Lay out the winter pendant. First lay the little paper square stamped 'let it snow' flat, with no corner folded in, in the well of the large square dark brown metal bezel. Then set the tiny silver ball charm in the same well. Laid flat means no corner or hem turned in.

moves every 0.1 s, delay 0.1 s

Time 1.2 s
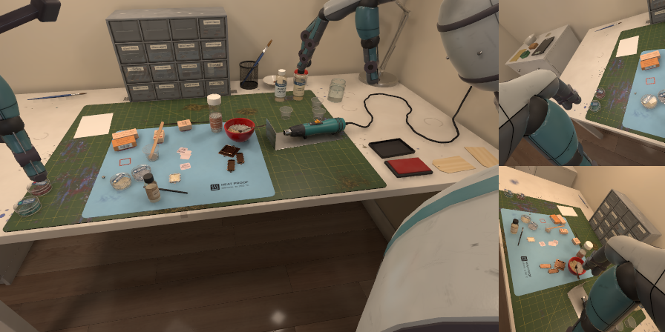C540 R540545385500600500418500557119t521486652i530630654m506630655e630574336 L414556325500600499582499443119t522514652i530370654m506370654e376516212

hold
Rt509505502i500504498m500501500
Rt546532501i502518492m500511498
Rt571569484i504529484m500528494
Rt562599459i506535476m500542485
Rt513606442i506531473m501544475
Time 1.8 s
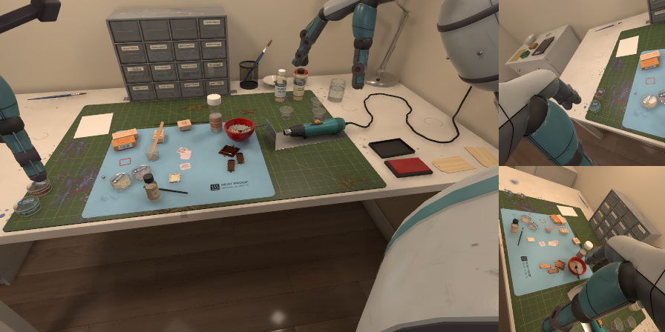C540 R540545385500600500418500557108t568517653i532647646m506643653e630574336 L414556325500600499582499443119t522514652i530370654m506370654e376515212

Rt479576455i504520481m501524483
Rt476536479i501507493m501512489
Ri499499502m500502498
Rt496491508i491471522m499476516
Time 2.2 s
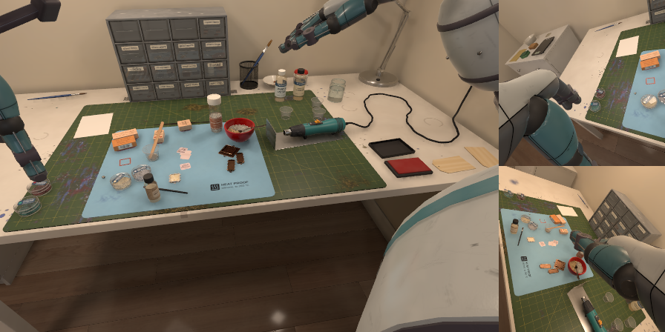C540 R540544385500600500418500557035t580623595i537672626m506684631e630574336 L414556325500600499582499443119t522514652i530370654m506370654e376516212

Rt490473515i488429532m499409521
Rt477457513i492403524m501378479
Rt463447500i498424507m503405445
Rt466457494i500459497m502461446
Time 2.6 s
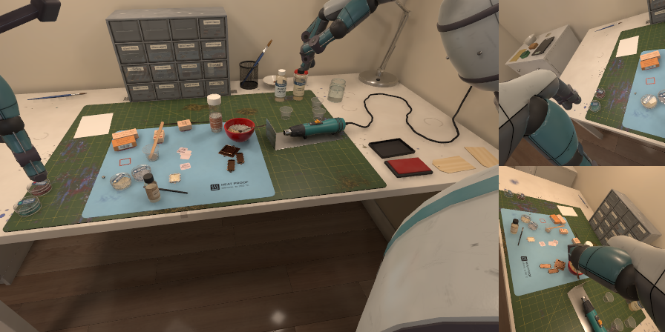C540 R540545385500600500418500557000t565600609i525606658m506594648e630574336 L414556325500600499582499443119t522514652i530370654m506370654e376516212

Rt477473492i500487497
Rt490491495m501499493
Rt495498496i501495499
R496502501500502500500t498499497i500495499
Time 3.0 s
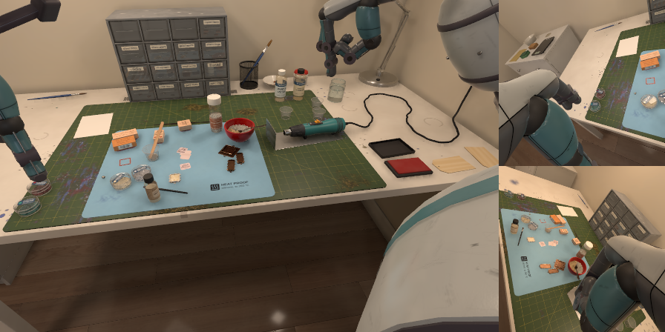C540 R540544385500600500418499557000t532555604i525565655m508555594e630574336 L414556325500600499582499443119t522514652i530370654m506370654e376516212

R490506504500505501500
R480510507501509501500t499500498
R472515510502512502500t499501498
R465518512502515503500
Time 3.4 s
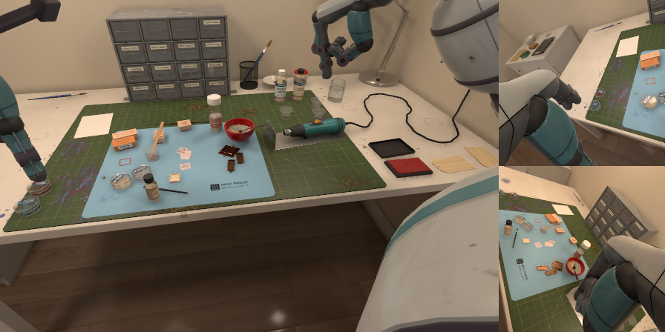C540 R536547386499600501422499562000t530553601i526560654m509555593e629573336 L414556325500600499582499443119t522514652i530370654m506370654e375516212

R462520513502517503500t500501499
R461521513503518503500
R461521513503518503500
R460521513503517503500
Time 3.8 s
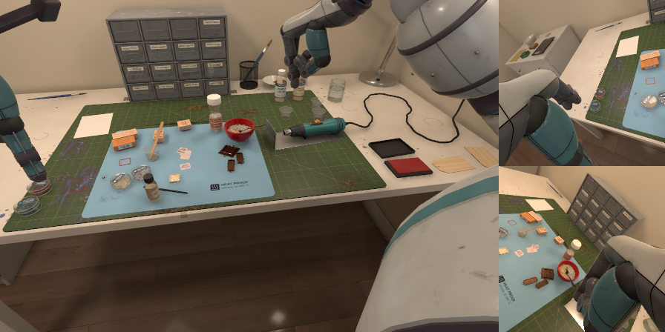C540 R521555392496600503439495579000t530554600i526560654m509555593e628568340 L414556325500600499582499443119t522514652i530370654m506370654e376516212

R460521514503517504500
R460521514503518504500
R461521513503518503500
R460521513503518503500
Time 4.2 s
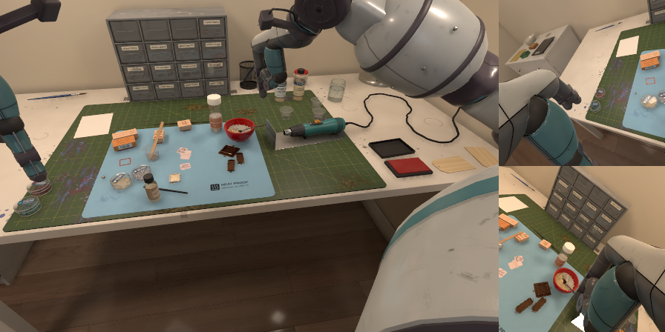C540 R504563397493600507461491592000t530554600i526560654m509555593e623557348 L414556325500600499582499443119t522514652i530370654m506370654e376516212

R460521514503518503500
R460520514503518504500
R460521513503517503500
R460521513503517503500e449449527
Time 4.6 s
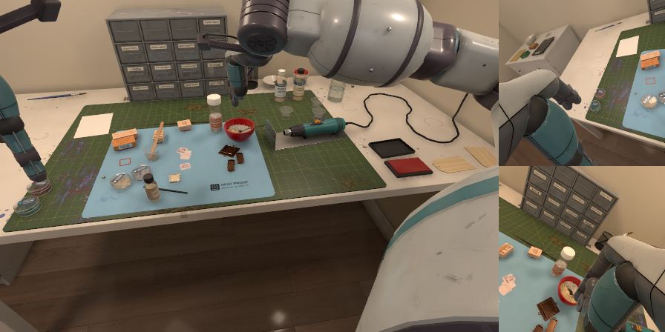C540 R487572403492599512486487598000t530554600i526560654m509555593e610537360 L414556325500600499582499443119t522514652i530370654m506370654e376516212

R460521514503518503500e443454525
R461522513502518503500e438460522
R462523513502518503500e435469519
R463526512502515502500e439477515
